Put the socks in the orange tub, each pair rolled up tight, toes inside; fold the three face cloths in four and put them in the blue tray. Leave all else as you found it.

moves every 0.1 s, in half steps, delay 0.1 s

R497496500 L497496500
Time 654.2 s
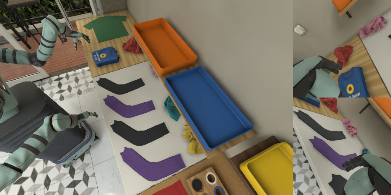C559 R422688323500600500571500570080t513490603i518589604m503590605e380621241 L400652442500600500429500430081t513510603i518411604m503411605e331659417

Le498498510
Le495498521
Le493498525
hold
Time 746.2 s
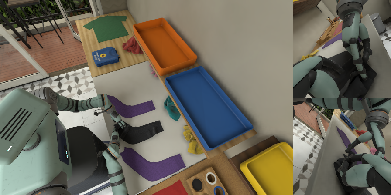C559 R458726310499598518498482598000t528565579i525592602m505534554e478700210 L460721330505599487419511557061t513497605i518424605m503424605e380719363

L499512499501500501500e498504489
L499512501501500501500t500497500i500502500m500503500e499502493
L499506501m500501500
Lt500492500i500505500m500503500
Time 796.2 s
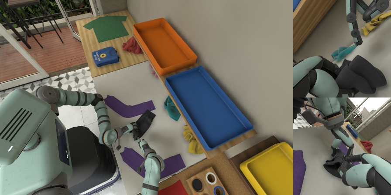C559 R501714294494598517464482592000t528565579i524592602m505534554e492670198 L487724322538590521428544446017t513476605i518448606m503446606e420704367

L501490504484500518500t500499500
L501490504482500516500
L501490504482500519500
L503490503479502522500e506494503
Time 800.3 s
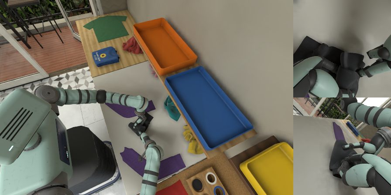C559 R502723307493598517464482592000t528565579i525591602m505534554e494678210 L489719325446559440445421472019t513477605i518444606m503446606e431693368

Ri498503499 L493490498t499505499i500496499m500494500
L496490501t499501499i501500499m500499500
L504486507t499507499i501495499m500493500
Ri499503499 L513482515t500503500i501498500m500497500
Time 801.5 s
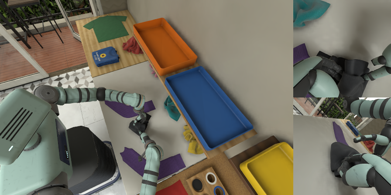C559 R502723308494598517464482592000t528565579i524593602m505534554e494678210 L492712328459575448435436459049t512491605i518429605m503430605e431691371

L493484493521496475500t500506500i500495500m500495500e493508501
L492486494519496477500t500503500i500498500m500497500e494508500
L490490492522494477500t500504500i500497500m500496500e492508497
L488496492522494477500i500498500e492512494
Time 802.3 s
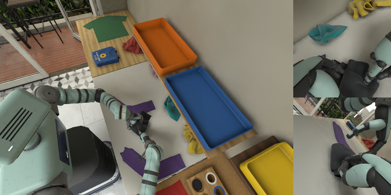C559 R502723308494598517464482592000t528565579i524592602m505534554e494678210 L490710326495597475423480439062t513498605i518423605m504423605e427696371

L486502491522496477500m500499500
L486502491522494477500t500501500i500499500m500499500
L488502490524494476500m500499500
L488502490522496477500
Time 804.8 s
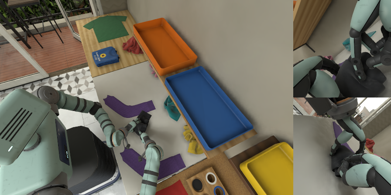C559 R502723307494598517464482592000t528565579i524592602m505534554e494678211 L490722328529591530446542427065t513499605i518422605m503421605e419709354

L496498501t501484499i500510500
Lt501488499i500508500m500505500
Lt500491498i500508498m500508499
L499498501i500508499m500510499
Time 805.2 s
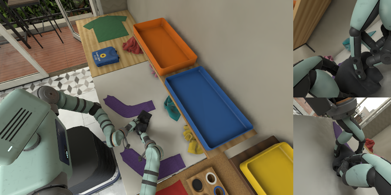C559 R502723307494598517464482592000t528565579i524592602m505534554e494678211 L490722328529591530446542427042t513484605i518432606m504427605e418710353

L499500501t500497499i500505499m500507499
L497500500t500505500i500498500m500501500
Lt500511501i500492500m500495501
Lt500512501i500491500m500494501
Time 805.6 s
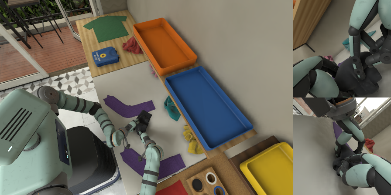C559 R502723307494598517464482592000t528565579i524592602m505534554e494678211 L490722328529591531446542427031t513480603i518438605m504435604e418710354

hold
hold
hold
hold
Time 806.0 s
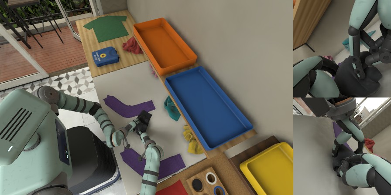C559 R502723307494598517464482592000t528565579i524592602m505534554e494678211 L490722328529591531446542427050t513492605i518429605m504429605e418710353

R499490499 L499498501t500496500i500502500m500501500
R500478494 Lt500489499i500506500m500503499
R502470493 L497500500t500484498i500510500m500505499
R500470492 L497500500t501483497i500511499m500506499
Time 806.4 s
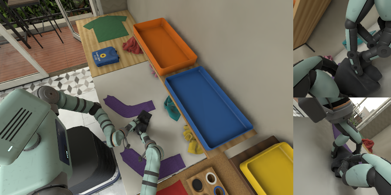C559 R502721307494598517464482592000t528565579i524592602m505534554e494677210 L490723328529591531446542427041t513486604i518433605m504431605e418710354

R504472480 Lt501486497i500511498m500507499
R515476460 L499500501t501490498i500509498m500507499
R520480444 Lt500493499i500507499m500506500
R520482439 L497500500t500493499i500507499m500506500
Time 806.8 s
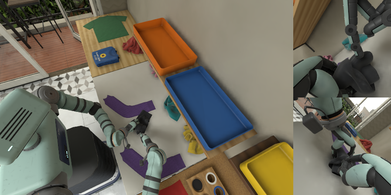C559 R505716300494598517464482592000t528565579i524592602m505534554e494673205 L490723328529591531446542427018t514472602i518443604m504439604e418710354

R521482440
R521482440 Lt500493498i500507499m500505499
R520482441 Lt500492498i499508499m500505499
R520480441
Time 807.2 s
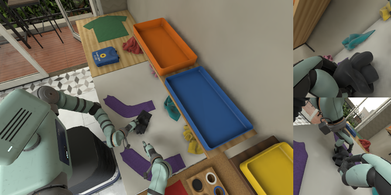C559 R510712286494598517464482592000t528565579i524592602m505534554e491669195 L490723328529591531446542427014t514470602i518445604m504443604e418710354

R515484454 L499498501494502503500t501491497i499508498m500505499
R505492479 L499494501487506506500i500509497
L499490501481508512500t501490497
L500490503480510513500m500504499
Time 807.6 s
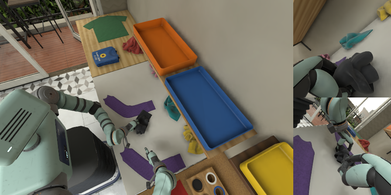C559 R512710278494598517464482592000t528565579i524592602m505534554e488666189 L490723327527593524443535426012t514470603i517446605m503444604e418710355

L501490501480510513500i500508498
L501490501481510512500e506492516
L500490500478510515500t500492497i500507498e508490515
L501490499475512520500t500493498i500506499m500503500
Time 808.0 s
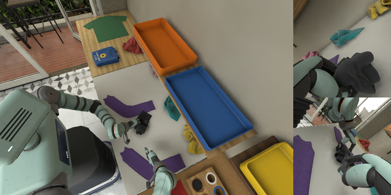C559 R512710279494598517464482592000t528565579i524592602m505534554e488666189 L490722327518598507434517427012t514470603i518446605m503445604e418709357

L503488494474514521500t499495499i500505499m500502500
L503488494474516521500t499496499i500504499e518484511
L502490496473516524500t499497499i500503499e523476522
L502490496473514524500t499498500i500502500m500501500e527470530
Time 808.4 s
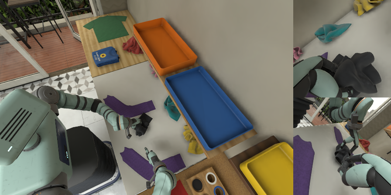C559 R512710279494598517464482592000t528565579i524592602m505534554e488666189 L491720325500599487426491433013t514472604i518446605m503445605e420707358

L503488494472514523500t499499500e526470528
L503488494472516523500t499499500i500501500e520476517
L502492496475516523500
L500496494481514523500t499499500
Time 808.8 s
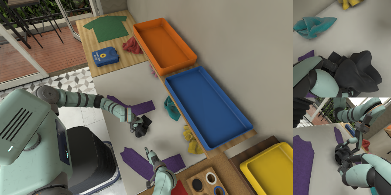C559 R512710279494598517464482592000t528565579i524592602m505534554e489666189 L491718323480593468423465447016t514474604i518446605m503445605e425701363

L502498493482512522500
L503500492482514522500
L502502493482514522500i500501500e524474505
L502500493485512522500
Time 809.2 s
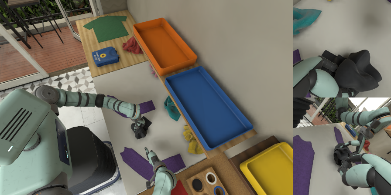C559 R512710279494598517464482592000t528565579i524592602m505534554e488666189 L491719321460582459426445461017t513475605i518446605m503445605e429698363

L502500493485512522500
L502500493482514522500e524476494
L502500493482514522500e526472498
L502502493483512520500
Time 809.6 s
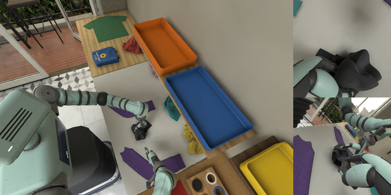C559 R512710279494598517464482592000t528565579i524592602m505534554e488666189 L492719319443568455434429476017t513475605i518446605m503445605e434692363

L500500494488510516500
Lt500499500
L496496498499500501500
hold
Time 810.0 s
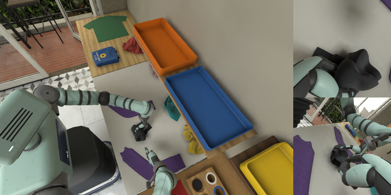C559 R512710279494598517464482592000t528565579i524592602m505534554e488666189 L492719318434559454440421485017t513475605i518446605m503446605e438688362

hold
L499498501
Lt499498499
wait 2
L496494501
L493492501t499500500i500499500m500499500
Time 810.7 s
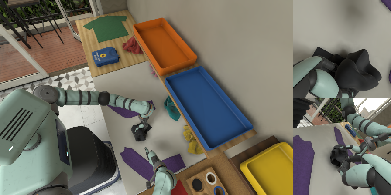C559 R512710279494598517464482592000t528565579i524592602m505534554e488666189 L492719318434559454440421485017t513475605i518446605m503446605e438688362

L493492501t500504500i500496500m500496500
L494492500t500503500i500498500m500498500
L494490500t500507500i500494500m500494500
L496490501t500503500i500497500m500498500
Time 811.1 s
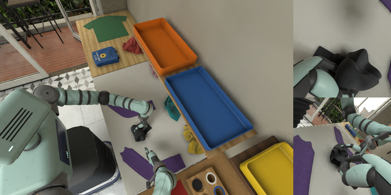C559 R512710279494598517464482592000t528565579i524592602m505534554e488666189 L491718318434559454440421485023t513478605i518443605m503443605e438688363

L505486506t500507500i500493500m500494500
L518482514t500501500i500499500m500499500
L522480518t500506500i500495500m500494500
L520480517500500497500t500501500i500499500m500498500
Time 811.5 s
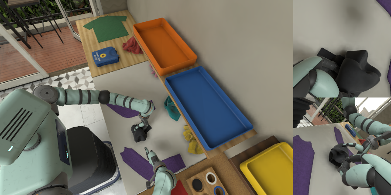C559 R512710279494598517464482592000t528565579i524592602m505534554e488666189 L493716319434559454441421485034t513484605i518437606m503438605e440686363

L508480509505498487500t500507500i500494500m500493500
L496480501512496478500t500502500i500499500m500499500
L490478498515494472500t500507500i500494500m500494500
L490478498514494471500t500502500i500499500m500499500
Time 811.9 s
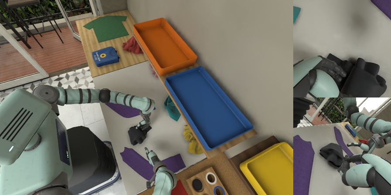C559 R512710279493598517464482592000t528565579i524592602m505534554e488666189 L496713321440566456434427480042t512488605i518433606m503433605e440684365

L492478497514494471500t500507500i500493500m500493500
L492480497514494474500t500502500i500498500m500498500
L492480497514496474500t500507500i500493500m501493500
L490480495515496472500t500503500i500497500m501497500e487514501
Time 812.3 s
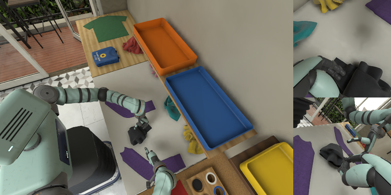C559 R512710279494598517464482592000t528565579i524592602m505534554e488666189 L495709321458582461421446470052t512493605i518428606m503428605e436687369

L487488495515494472500t500507500i500493500m500493500e486520497
L486496494515494472500t500504500i500496500m500496500e482522498
L486502494518494473500t500505500i500495500m500496500e482522498
L485500495518496473500m500497500e482522498
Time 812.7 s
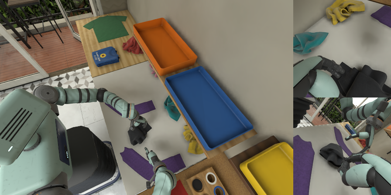C559 R512710279494598517464482592000t528565579i524592602m505534554e488666189 L494707320479593471413468461064t512499605i518422606m503422605e432691369

L483500494515496472500
L485502492517494471500t501501500
L486502494517494471500m500499500
L485502495518496473500t500501500i500499500m500499500
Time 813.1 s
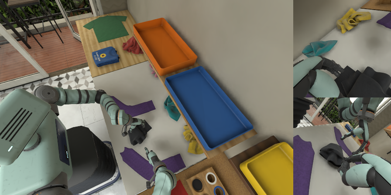C559 R512710279494598517464482592000t528565579i524592602m505534554e488666189 L492708319501599483411493455070t512502605i518419606m504419605e428696369

L485502495518496473500
L486502494515494472500
L490500495509496483500
hold
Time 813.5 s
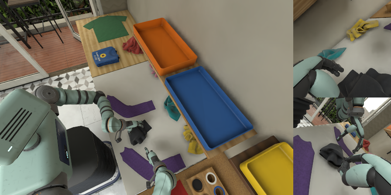C559 R512710279494598517464482592000t528565579i524592602m505534554e488666189 L490709318523597496414518452072t513503605i518418606m504419605e425699369

hold
hold
R506508533 L491506502501496501500t500502500i500498500m500498500
R514518563 L486516502503490506500t500504500i500496500m500496500
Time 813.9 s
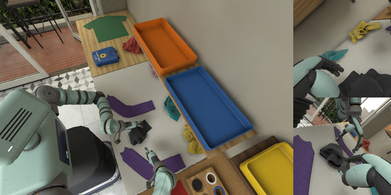C559 R513710279494598517464482592000t528565579i524592602m505534554e488666189 L490710318524597498415520452072t513503605i518418606m504419605e425699368

R516522574 L486520502504488507500m500496500
R515522576 L486520499504490507500t500503499i500497499m500496499e494514481
R515522576 L484518501504490504500t500503499m500497500
R516520574 L484518501504490504500i500498499m500497500
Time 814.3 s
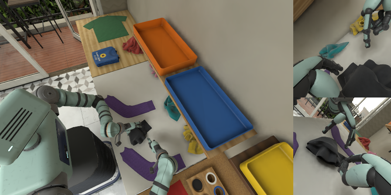C559 R517716295493598516464482592000t528565579i524592602m505534554e494672203 L487715318520598502418518446080t512507604i518414605m503414605e423703364

R516522574 L483518499504488507500t500503499i500497499m500497500
R514522574e510512580 L486518499504490507500
R500530562 L491516502501494504500
R488536546 L498514504500498503500
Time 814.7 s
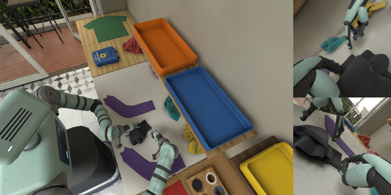C559 R520722311493598517464482592000t528565579i524592602m505534554e497675220 L484719318515599506421515440081t512510603i518411604m503411605e419708358

R488528525 L500512503499500501500
R494516508 L501512501497500503500
R497512500 L501512501
R499512499 L501512501497500503500e508490515
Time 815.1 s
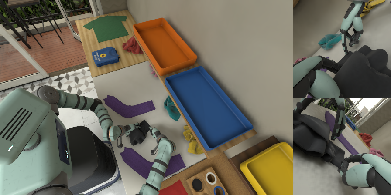C559 R519728316493598517464482592000t528565579i524592602m505534554e496679226 L485723319513599505421513439081t512510603i518411604m503411605e419708359

hold
Lt500498501i499502501m500502500
L497498500501500499500
Ri500498500 L494498500503500497500t500495501i500505501m500503500
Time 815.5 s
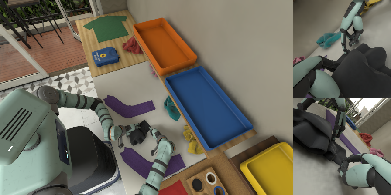C559 R519729316493598517464482592000t528565579i524594602m505534554e495680226 L485724319512599504421512439081t512510603i518411604m503412605e420707361

L493496498503500497500t500495501i500503501m500501500
L494496497502500496500t500491502i500505501m500502500
L494498497503500494500t500497500i500504500m500505500
R497498500i500497501 Lt500497500i500502500m500502500
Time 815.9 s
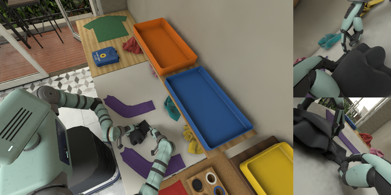C559 R519729316493598517464482592000t528565579i524593601m505534554e495680226 L484724318514599506422515440075t513503605i518417606m503414605e419707361

L496496498503500497500t500492501i500504501m500503501
L494498497504500496500t500484501i500509501m500505501
Ri499497502 L494498497t501484500i500510501m500506500
L496500498502500496500t501487500
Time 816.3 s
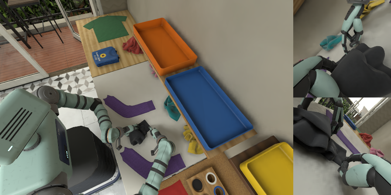C559 R519729316493598517464482592000t528565579i524593601m505534554e495680226 L483724318517598509422519440060t513494606i518424607m504419606e419707360

L496500498503500494500t501491499i500506500m500505500
Ri500497501 L496498498504500496500t500490498i500509499m500508500
L494498497503500497500t500489497i500511498m500510499
Ri500497501 L494498497502500496500t500489497i500511498m500510499
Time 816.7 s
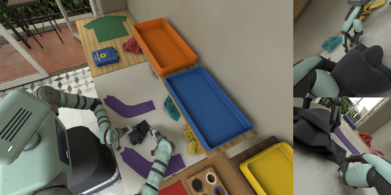C559 R519729316493598517464482592000t528565579i524593602m505534554e495680226 L483724317520597511423522440038t513481605i518433606m504427605e419708360

L496496498502500496500t500491498i500510498m500511499
L494496500504498496500t500496499i500506499m500507500
Ri499496501 L493498498504498496500t500502501i500501500
L494498497502500496500t500507501i500498500
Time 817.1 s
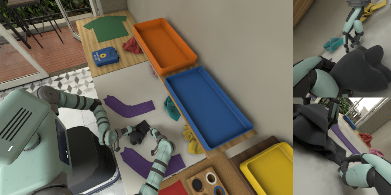C559 R519729316493598517464482592000t528565579i524593602m505534554e495680226 L482724317522597513424526440019t513472602i518443605m504438605e418708360

L496498498502500496500t499509502i500496501m500500501
L496498498503500497500t499505501i500500501m500502500
L494498497503500497500t500499500i500501500m499500500
L494498497502500496500t501491498i500506498m500502499
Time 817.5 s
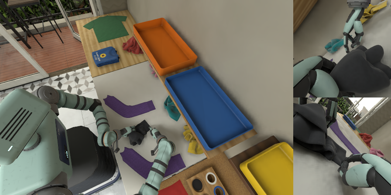C559 R519729316493598517464482592000t528565579i524592602m505534554e495680226 L482724317525596515425529441028t513480604i518440606m504439605e417709359

L494498497503500494500t501485496i500510497m500504499
Lt501485496i500509498
L497496500501500499500m500504499
Ri500497502 Li499506499
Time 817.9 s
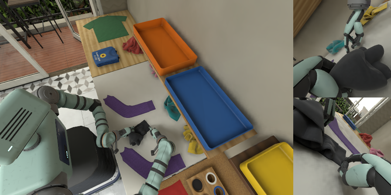C559 R519729316493598517464482592000t528565579i524592602m505534554e495680226 L481725316527595516425532441011t513468602i518446604m503443604e417709359

L499498499t501494498i499507498m500503499
Lt501493498m500503500
Li500507498
Lt501494498
Ri499497500 Lt501496499i500506499m500501500
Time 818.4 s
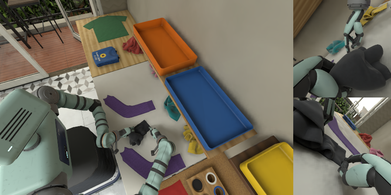C559 R519729316493598517464481592000t528565579i524592603m505534554e495680226 L481725316528595517425532442009t513467602i517446604m503445604e417709359

L499496501499500501500t500498500i500505499
L500492503490502509500t500497500e505494506
Ri500498501 L503490506479502519500t501494499i500507499e505494506
L507488507476502524500t501490497i500509498m500503500e504496502
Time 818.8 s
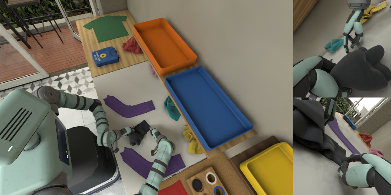C559 R519729316493598517464482592000t528565579i524592602m505534554e495680226 L481724316523597511424525441010t513469603i518446605m503446604e417709359

L507488507476502524500t501491497e503498497
L505490506476502522500t501494498i499507498
L507492507476502522500t500496499i499505499m500501500
L505492509476504522500t500498500i500503499e514488509
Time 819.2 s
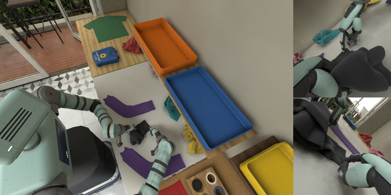C559 R519729316493598517464482592000t528565579i524592602m505534554e495680226 L483722317505600493420500439009t513468603i518447605m503447604e418709359

L505492509476504522500t500499500e520478522
L508490509478504523500t500499500i500502499m500499500e520480517
L508490509478504523500t500499500i500502500
L507492507476502522500t501500500i500501500
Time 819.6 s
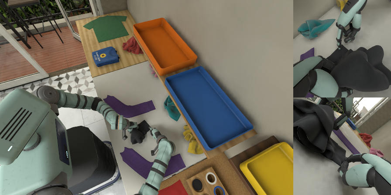C559 R519729316493598517464482592000t528565579i524592602m505534554e495680226 L484721318487596476421475444011t513471604i518447605m503446605e421706361

L507494507478502520500e516480518
L507496507479504522500e521472529
L505496509479504522500t500499500e519476521
L507496507479504522500
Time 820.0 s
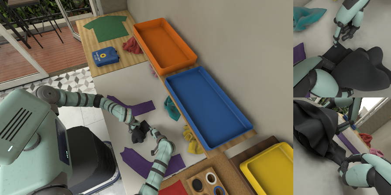C559 R519729316493598517464482592000t528565579i524592602m505534554e495680226 L485720319470587461426453452013t513472604i518447605m503446605e424702364

L507498507481504520500t500499500
L507498507481506520500i500501500
L507498507481506520500t500499500
L507500507481504520500
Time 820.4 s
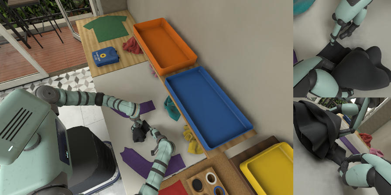C559 R519729316493598517464482592000t528565579i524592602m505534554e495680226 L487720320455574451433435463014t513472605i518447605m503446605e428698366

L505500506482504519500
L501498504488502511500
Ri499498501 L499496501496500504500
hold
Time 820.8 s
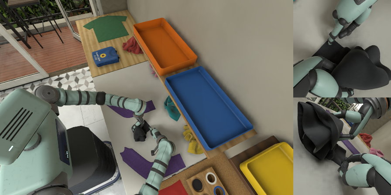C559 R519729316493598517464482592000t528565579i524592602m505534554e495680226 L488720321446563444441424472014t513473605i518447605m503446605e430695366

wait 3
Ri500497500
hold
L499498501
L497500500
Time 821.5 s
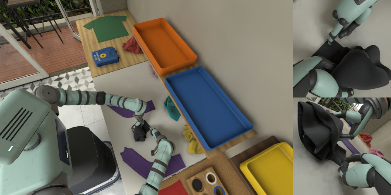C559 R519729316493598517464482592000t528565579i524592602m505534554e495680226 L488720321446563444441424472014t513473605i518447605m503446605e430695366

R500492497 L497502500
R503480489
R507468480
R507464478i500501500
